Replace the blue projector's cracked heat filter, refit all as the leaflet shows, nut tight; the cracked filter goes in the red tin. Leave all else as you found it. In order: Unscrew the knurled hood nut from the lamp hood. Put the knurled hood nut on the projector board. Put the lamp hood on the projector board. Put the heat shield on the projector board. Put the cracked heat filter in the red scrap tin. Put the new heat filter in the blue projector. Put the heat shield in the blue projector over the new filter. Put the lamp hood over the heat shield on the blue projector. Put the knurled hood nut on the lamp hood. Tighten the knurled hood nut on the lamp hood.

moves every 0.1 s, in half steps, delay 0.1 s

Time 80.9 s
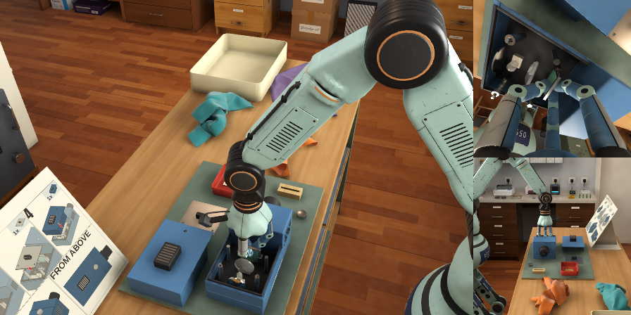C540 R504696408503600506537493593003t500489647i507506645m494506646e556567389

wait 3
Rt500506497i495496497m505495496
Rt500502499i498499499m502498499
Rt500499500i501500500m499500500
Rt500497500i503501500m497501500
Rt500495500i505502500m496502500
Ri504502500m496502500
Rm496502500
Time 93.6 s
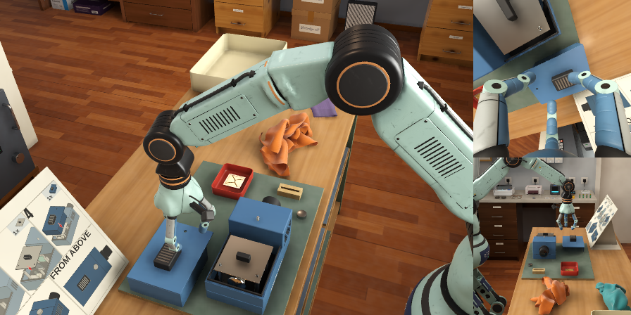C540 R468680407500600500405500470059t500462647i532519646m467519646e543579389

R463508507498422500500
R471522508500422500500
R481536506500430502500
R490542502500446502500
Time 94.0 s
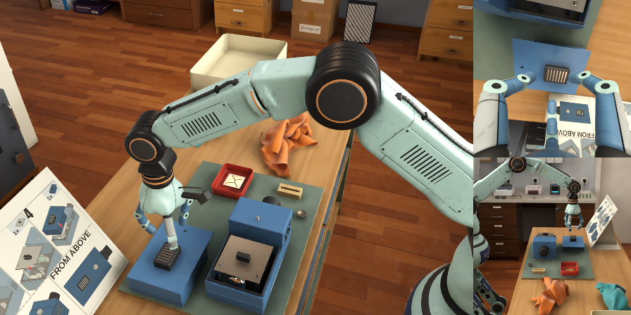C540 R460682409500600500439500421059t500462647i532519646m467519646e537586391

R496534501500466500500
R500518500500484500500
R500506500
hold
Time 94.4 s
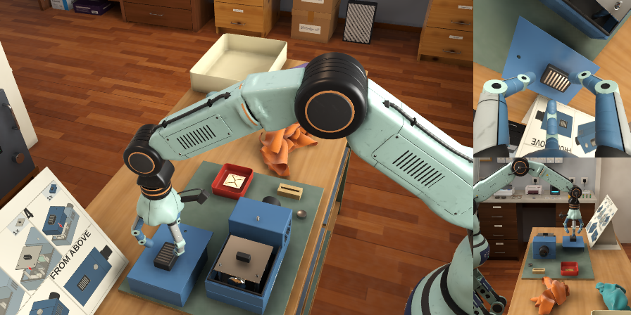C540 R458689409500600500464500407059t500462647i532519646m467519646e534589391

R500500500
hold
hold
R500520498
R499540496
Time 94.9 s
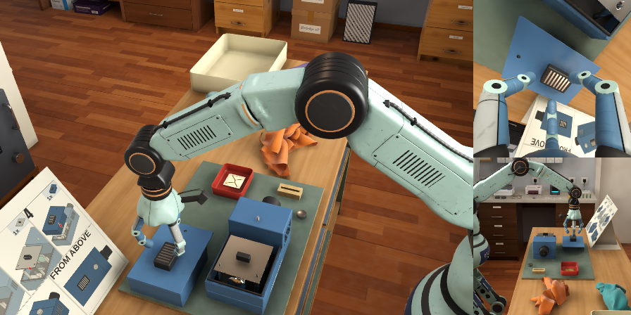C540 R458690409500600500464500407059t500462647i532519646m467519646e534589391

R500544498
R500536500
R500518500
R500506500
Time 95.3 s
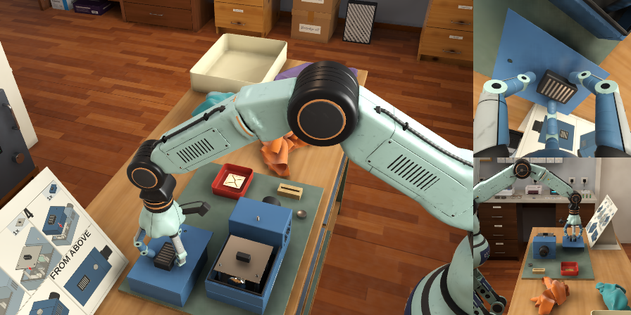C540 R458698409500600500464500407059t500462647i532519646m467519646e532593392

hold
Rt500505500i496498500m504498500
hold
Rt500505500
Rt500505500i496498500m504498500
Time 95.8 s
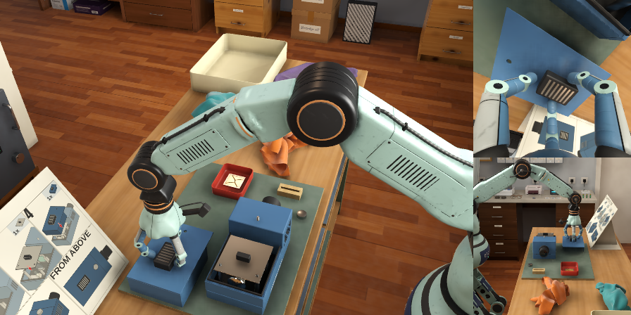C540 R458698409500600500463500407054t500465647i530517646m470517646e532593392

Rt500505500i496498500m504498500
Rt500505500i496498500
Rt500505500i501500500m504498500
R500500500t500505500m504498500
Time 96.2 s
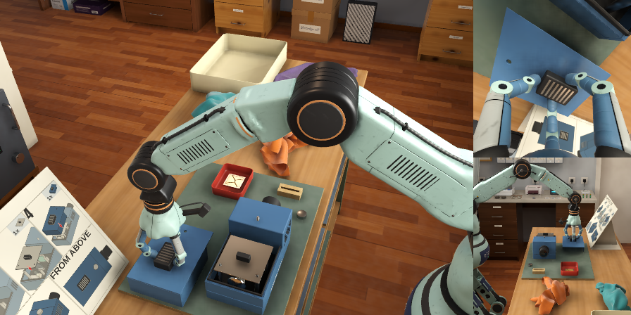C540 R458698409500600500464500407045t500471647i528516647m473515646e532593392

Rt500504499i495497499m503498499
Rt500511496i485492495m513493495
Rt500517492i476487490m521488490
Rt500520491i475486488m524487487
hold
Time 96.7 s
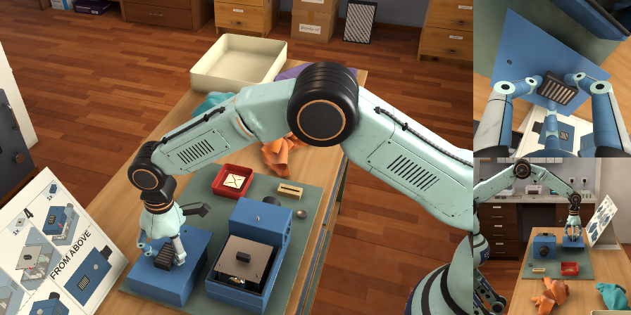C540 R458698409500600500463500407039t500475646i526514646m476513646e532593392

Rt500517492
Ri476488489
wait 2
R500478500
R500454500
R500428500
